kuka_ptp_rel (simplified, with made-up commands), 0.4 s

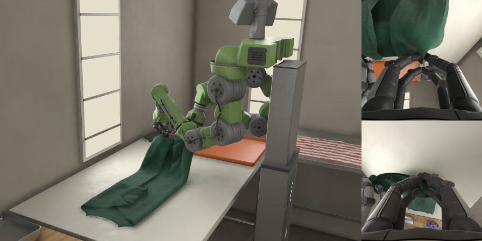R joints -19 -54 74 107 131 144 -32, 345 -73 176, 22 21 -95, -98 5 -21, 0, tips 18 -2 147, 18 7 148, -18 12 145, -18 -5 145. L joints -23 -6 58 75 147 141 -20, 475 -69 189, 10 -42 -90, 99 4 9, 1, tips 18 9 146, 18 -8 144, -18 -5 147, -18 4 147. Torso joints 719. Base. Camera -345 1538 779, 40 -87 -28, -90 -42 3

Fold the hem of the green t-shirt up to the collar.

R: PTP_REL {A1 -3.24, A2 1.67, A3 0.86, A4 1.74, A5 0.04, A6 1.49, A7 3.75}
R: GRIP(0.4)
L: PTP_REL {A1 3.96, A2 -2.76, A3 4.81, A4 1.25, A5 -1.28, A6 5.06, A7 -5.12}
L: GRIP(0.0)
